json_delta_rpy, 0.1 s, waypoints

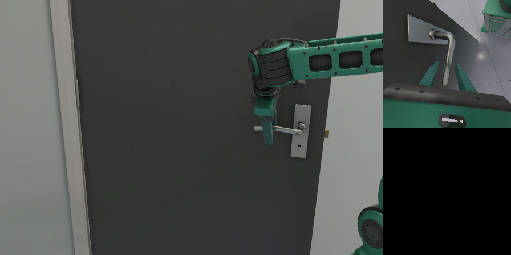R 619 -139 1127, 8 -51 -86, -18 84 -51, 50. Camera 234 914 1496, 51 -80 -31, -84 -54 1

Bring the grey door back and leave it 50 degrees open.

{"arm": {"position": {"x": -3.1, "y": 7.8, "z": 14.0}, "rotation": {"roll": 0.1, "pitch": -0.3, "yaw": 0.0}}}
